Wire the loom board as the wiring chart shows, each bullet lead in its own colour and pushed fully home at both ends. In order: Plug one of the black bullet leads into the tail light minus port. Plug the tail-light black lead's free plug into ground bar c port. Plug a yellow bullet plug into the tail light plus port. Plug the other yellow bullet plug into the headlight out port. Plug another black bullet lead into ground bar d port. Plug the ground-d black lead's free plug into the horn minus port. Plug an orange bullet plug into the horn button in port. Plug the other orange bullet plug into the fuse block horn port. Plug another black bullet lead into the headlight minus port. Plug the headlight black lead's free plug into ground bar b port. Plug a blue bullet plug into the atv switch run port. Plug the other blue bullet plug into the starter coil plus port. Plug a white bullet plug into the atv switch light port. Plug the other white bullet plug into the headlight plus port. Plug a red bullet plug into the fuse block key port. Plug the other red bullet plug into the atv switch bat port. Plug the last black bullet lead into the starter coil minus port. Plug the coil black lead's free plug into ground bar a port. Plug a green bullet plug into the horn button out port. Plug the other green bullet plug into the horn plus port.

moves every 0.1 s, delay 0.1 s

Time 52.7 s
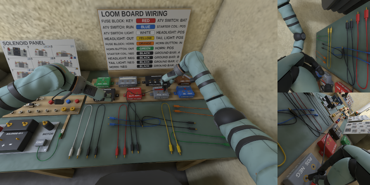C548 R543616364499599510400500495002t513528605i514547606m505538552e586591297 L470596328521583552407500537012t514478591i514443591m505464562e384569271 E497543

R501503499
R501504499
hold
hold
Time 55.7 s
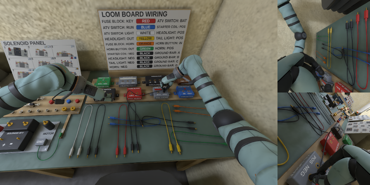C548 R543620365499599511400499495001t513529605i514546605m505538553e585593297 L470596328521583552407500537012t514478591i514443591m505464562e385569272 E497543

R501495499
R500495498
hold
hold
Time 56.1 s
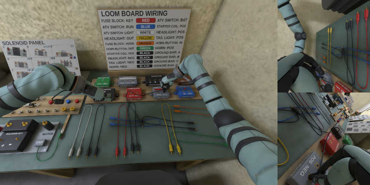C548 R543620364499599510400500495001t514529605i513547606m505538552e586592295 L470595327521583551407500537012t514478591i514443591m505464562e384569271 E497543

hold
hold
Rt503530485i506472484m500500501 L503499498496494500500t500499499i500502499
Rt501516493i503486493m500498503 L508500497491489500500t501492497i501508497m500500498
Rt499500499i500503499m500499505 L514502496490487500500t500498499i500503499m500500499
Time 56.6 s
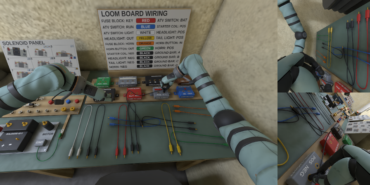C548 R543620364499599510400500495001t514529605i513547606m505538552e586592295 L470596327519585550406501534012t514478590i514443591m505464562e384569271 E497543

Rt499493500i499510500m500499505 L518505495490487500500t501491497i501508497m500500498
Rt499492500i498510500m500500505 L523509494489487500500t500503502i499496502m500500501
R500497499t499492500i498510500 L526512493489487500500
R501493499t500497500m500501503 L529514492490487500500e521512518
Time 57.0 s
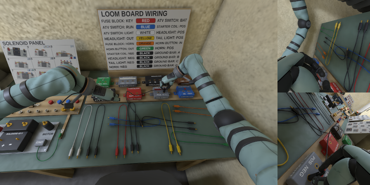C548 R543619364499599511400500495008t513524604i513554605m505537558e586592296 L477599326510592538401505514003t515472588i515449589m505464561e389568277 E497543

R501487499i499501500m500500502e498497503 L531516492490487500500
R500482499t500501500i500498500m500500502 L532518492489487500500
R500478499 L531520491489487500500
R500475498m500500501 L530520492490487499500
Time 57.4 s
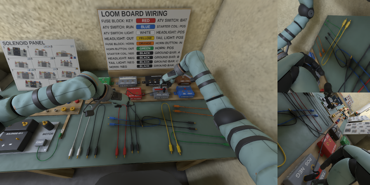C548 R543614364499599510400500495014t513521604i512559605m505537561e586591297 L490607322503597524400505494010t515477591i514444592m505464562e399573285 E497543

R500475498 L528521492490487499500
R500484499 L524522492490486500500
R500493499 L521523494490487500500
L516524496492490500500
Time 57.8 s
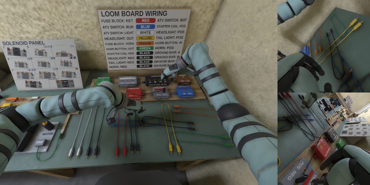C548 R543605364499599510400500495013t513522604i513557605m505537562e587586299 L502617319500600509404502473010t515477591i514444592m505464562e410580290 E497543

L511522497495494500500
L505513497
L501504498500499499500
hold
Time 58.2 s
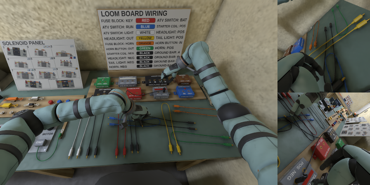C548 R543605364499599510400500495013t513522604i513557605m505537562e587586299 L508626317499600500407499463010t515477591i514444592m505464562e415586290 E497543

hold
hold
L500498499
L500504497
L501516495
